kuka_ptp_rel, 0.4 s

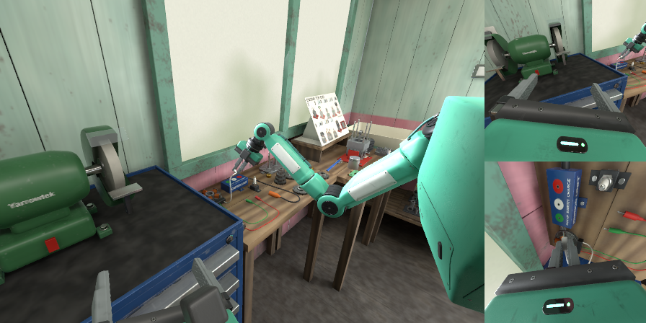R joints 37 7 4 93 18 -100 -86, 726 -281 121, 50 19 -85, -87 9 -49, 10. L joints 12 7 38 134 69 -84 129, 512 347 283, 86 -51 -7, -50 -79 -34, 110. Torso joints 603. Base. Camera 320 482 539, 41 -82 -40, -89 -45 1

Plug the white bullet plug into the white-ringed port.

R: PTP_REL {A1 1.07, A2 -2.02, A3 7.42, A4 -3.27, A5 1.41, A6 2.49, A7 8.41}
R: GRIP(0.0)
